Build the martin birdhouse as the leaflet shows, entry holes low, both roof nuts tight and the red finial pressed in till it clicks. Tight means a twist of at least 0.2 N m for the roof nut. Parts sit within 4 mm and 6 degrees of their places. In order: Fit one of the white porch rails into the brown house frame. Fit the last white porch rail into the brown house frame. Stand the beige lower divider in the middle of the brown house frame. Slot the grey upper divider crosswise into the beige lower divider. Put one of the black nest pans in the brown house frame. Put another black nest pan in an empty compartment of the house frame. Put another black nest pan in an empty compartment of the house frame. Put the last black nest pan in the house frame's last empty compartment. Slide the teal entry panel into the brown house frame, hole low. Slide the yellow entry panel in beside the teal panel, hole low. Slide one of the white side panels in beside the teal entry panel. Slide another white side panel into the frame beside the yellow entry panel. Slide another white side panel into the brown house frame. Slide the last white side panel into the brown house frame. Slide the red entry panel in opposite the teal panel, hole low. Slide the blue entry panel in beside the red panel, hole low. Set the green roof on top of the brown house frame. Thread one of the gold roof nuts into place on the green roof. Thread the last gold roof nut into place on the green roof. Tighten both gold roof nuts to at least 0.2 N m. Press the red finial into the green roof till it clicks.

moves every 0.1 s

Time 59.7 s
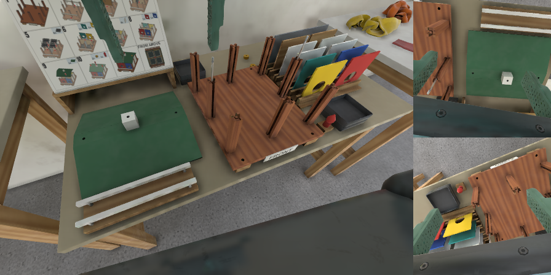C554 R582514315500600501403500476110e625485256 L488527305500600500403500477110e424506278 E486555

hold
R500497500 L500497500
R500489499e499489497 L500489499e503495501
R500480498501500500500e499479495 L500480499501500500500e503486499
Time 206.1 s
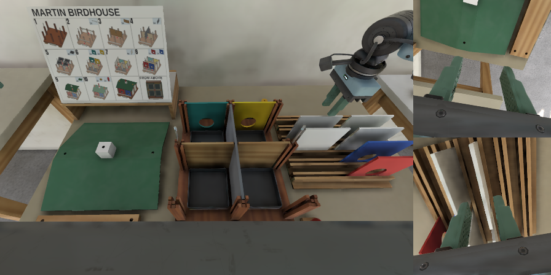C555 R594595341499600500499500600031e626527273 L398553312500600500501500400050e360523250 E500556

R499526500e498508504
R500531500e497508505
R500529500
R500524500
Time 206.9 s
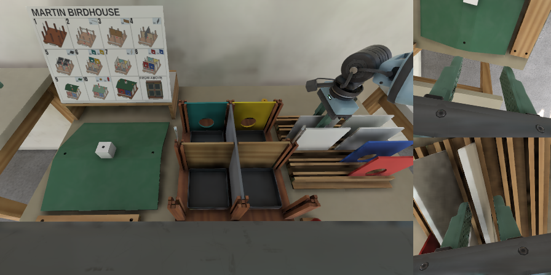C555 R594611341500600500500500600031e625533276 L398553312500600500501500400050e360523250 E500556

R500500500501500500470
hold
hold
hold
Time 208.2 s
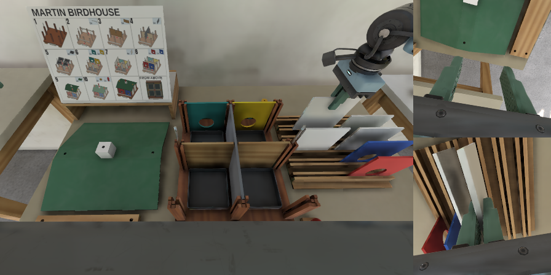C555 R594589341499600501500499600006e626525272 L398553312500600500501500400050e360523250 E500556

R500447501
R500447500
R500448500
R500447500e491478502
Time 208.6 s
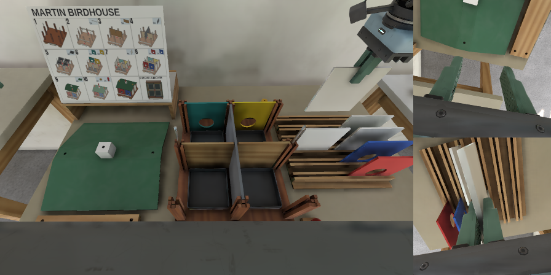C555 R594565341499600501500499600006e625517271 L398553312500600500501500400050e360523250 E500556

R499447500e489476502
R495450500500501499500
R486461499500505499500
R475474498500510500500
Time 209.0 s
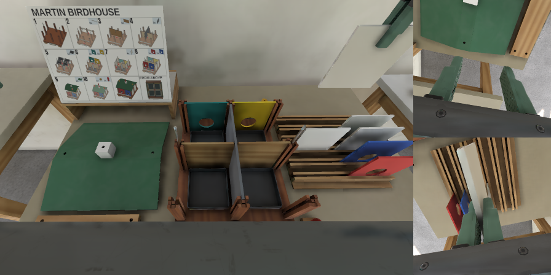C555 R591544341500600501503499600006e620507272 L398553312500600500501500400050e360523250 E500556

R467487498500514500500
R462495497500516500500
R458500497500518501500e484490509
R456500496500518501500e482489509
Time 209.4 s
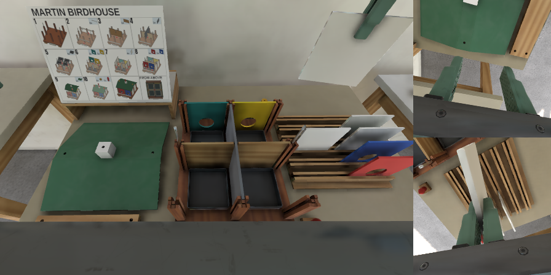C555 R575540340500600500527500596006e613503276 L398553312499600500501500400050e360523250 E500556

R456500496500518500500e480490510
R455501496500518500500e478491511
R455500496500518501500e476489510
R455500497500519501500
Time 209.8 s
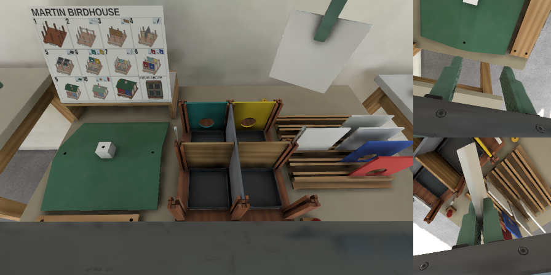C555 R555540338500600500553500585006e604498281 L398553312499600500501500400050e360523250 E500556

R456500497500519500500
R455500496500518500500
R455500496500518501500
R456500496500518501500
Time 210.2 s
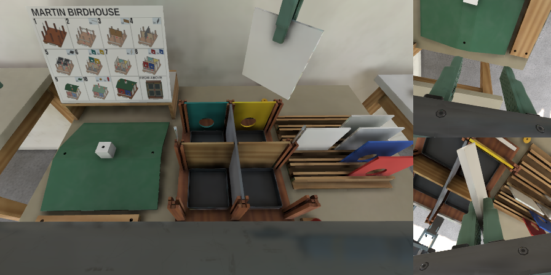C555 R538540337500600500572500569006e591495285 L398553312499600500501500400050e360523250 E500556

R456500496500518500500
R456500496501518500500e465491504
R456500496501518500500e464492503
R456499496500518500500e462495503
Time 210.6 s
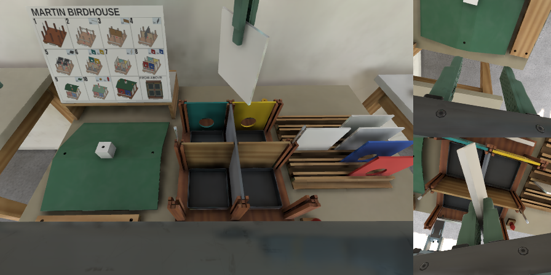C555 R518540336500600500589500546006e575491288 L398553312499600500501500400050e360523250 E500556

R455500496500518501500e461498502
R457501497500518501500e461500501
R462500497500518500500
R467500497500517500500
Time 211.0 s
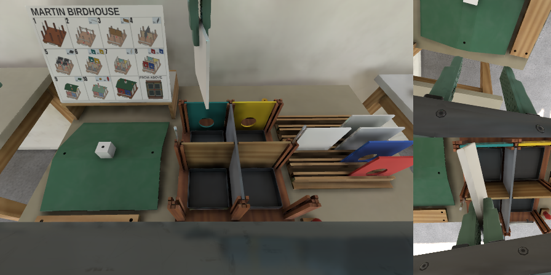C555 R497540334499600500599501516006e558491288 L398553312500600500501500400050e360523250 E500556

R471506497500514500500
R474513498500511500500
R480527499
R487539499
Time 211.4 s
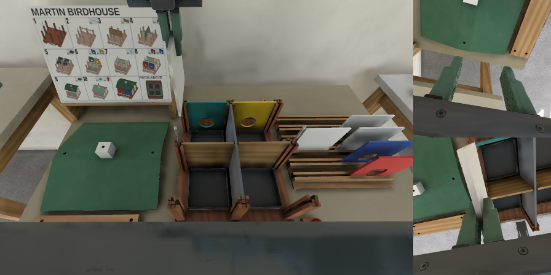C555 R486546334500600500600500500006e547495289 L398553312500600500501500400050e360523250 E500556

R494539499500500501500
R499531499
R500517499
R500505499
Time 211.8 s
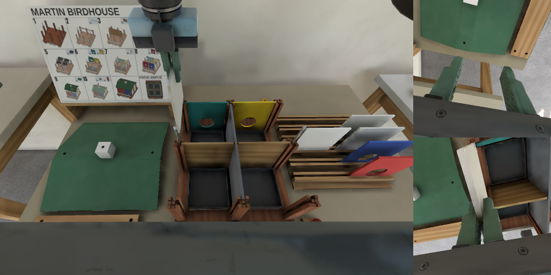C555 R484560333499600500600501500006e548499292 L398553312500600500501500400050e360523250 E500556

R500500500
hold
R500500499
R499503495
R499506491
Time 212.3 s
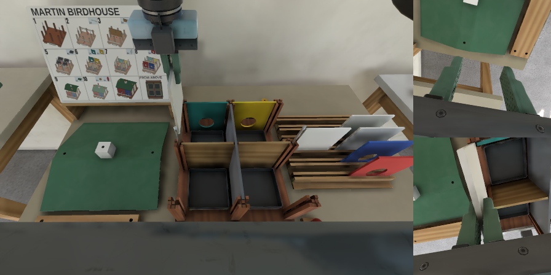C555 R484561333499600500600501500006e548499292 L398553312500600500501500400050e360523250 E500556

R499507492
R500506495
R500506498
R500507500
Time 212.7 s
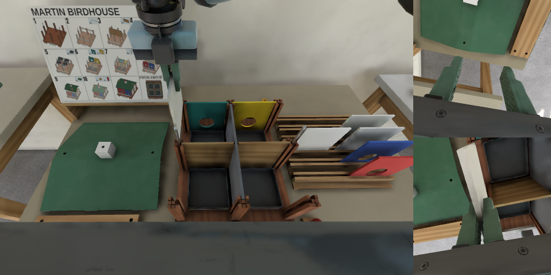C555 R483563330499600500600501500006e549499292 L398553312500600500501500400050e360523250 E500556

R500507500e498499499
R500508500e498499499
R500514500501500500500e499503502
R500523499e498508505
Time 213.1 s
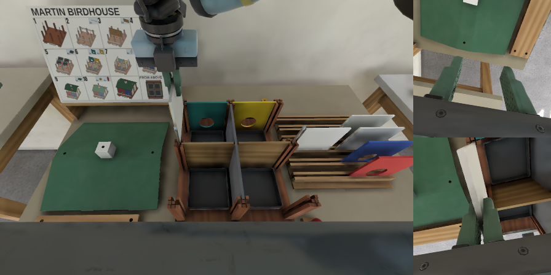C555 R483568330499600500600501500006e549500293 L398553312500600500501500400050e360523250 E500556

R500531500e500514507
R499538500e498518508
R500541500e495517507
R500541499e495520508
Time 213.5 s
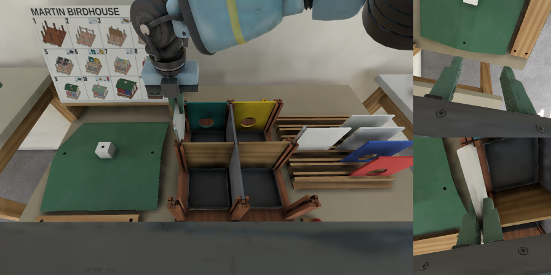C555 R483584330500600500600500500006e548507296 L398553312500600500501500400050e360523250 E500556

R500539500e496520507
R499536500
R499527499
R499518499
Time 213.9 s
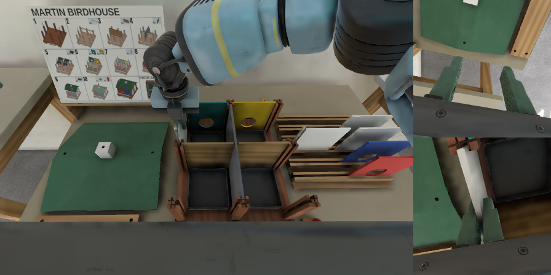C555 R483600330500600500600500499006e546515298 L398553312500600500501500400050e360523250 E500556

R500509499
R500503499
hold
hold
R499500499500500500525
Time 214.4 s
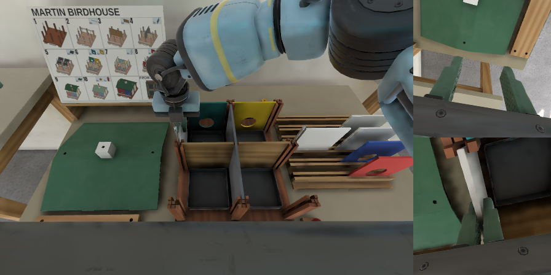C555 R483602331500600500600500499006e545516299 L398553312500600500501500400050e360523250 E500556

hold
hold
hold
R501492501
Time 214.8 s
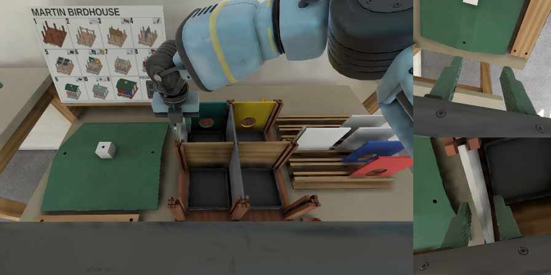C555 R483603330500600500600500499031e545517299 L398553312500600500501500400050e360523250 E500556

R501478501
R501465500
R501457500
R509457501500499500500
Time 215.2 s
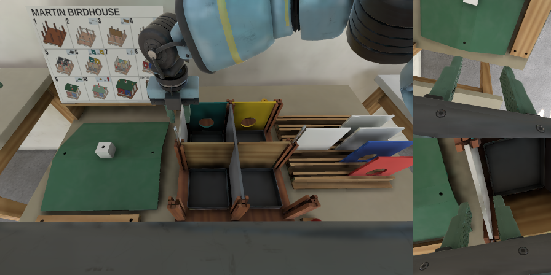C555 R484589330500600501600500500031e548509297 L398553312500600500501500400050e360523250 E500556

R522463503500498500500
R531476503499495500500
R532489503499488500500
R536498503500484500500e532495499
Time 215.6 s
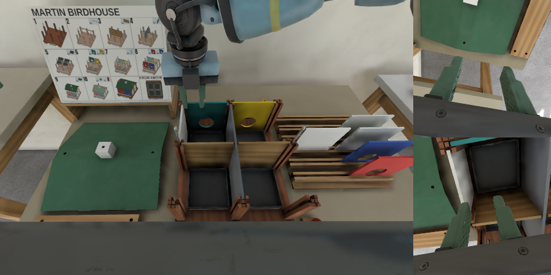C555 R495577331499600500600501509031e560503296 L398553312500600500501500400050e360523250 E500556

R544500504500484499500e538495497
R550500505500485499500e542498496
R552500505500485500500e545501494
R553501505500484500500e545503492
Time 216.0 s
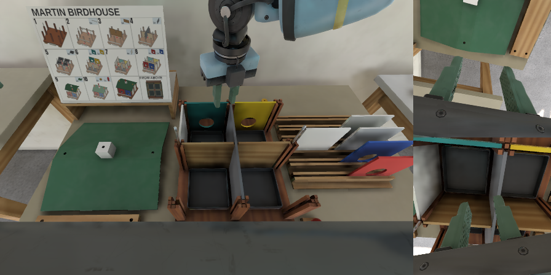C555 R516577333499600500594501533031e578502293 L398553312500600500501500400050e360523250 E500556

R553500505500484500500
R552499505500485499500
R552500505500485499500
R551500504499484499500
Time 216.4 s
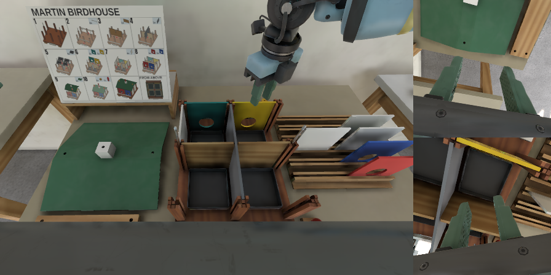C555 R540577334499600501584500555031e597504288 L398553312500600500501500400050e360523250 E500556

R552500504499484500500e535507483
R552500505500485500500e532506482
R553499505500485499500
R552499505500485499500
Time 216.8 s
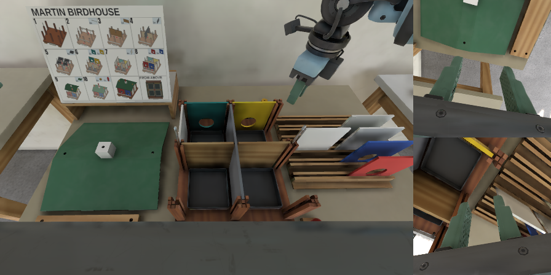C555 R560577336499600500570501571031e612508280 L398553312500600500501500400050e360523250 E500556

R552501505500484500500
R552500505500484499500
R552500504500485499500e520509483
R552500505500485500500e519512484
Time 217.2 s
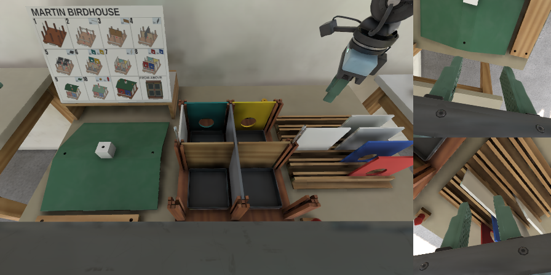C555 R586578338499600500549500587031e623513272 L398553312500600500501500400050e360523250 E500556

R552499505500484500500e518516485
R552500504500484499500
R552501504500485499500
R551499505500485499500
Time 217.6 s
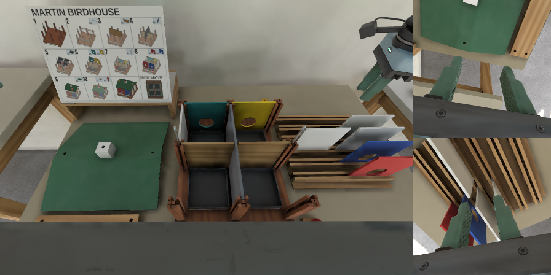C555 R606578339499600500529500596031e630519266 L398553312500600500501500400050e360523250 E500556

R550500504500484499500
R544501504500485500500
R533503503500486500500
R524513502500490499500
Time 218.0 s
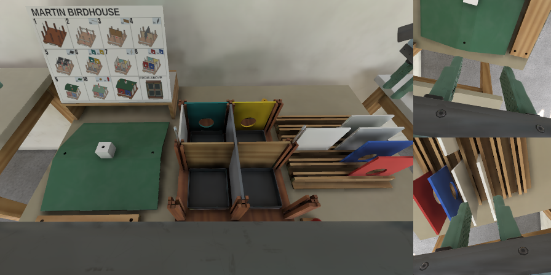C555 R628578341499600500504500600031e632522264 L398553312500600500501500400050e360523250 E500556

R521528502500495499500e500508503
R516536502
R507534501
R501524500
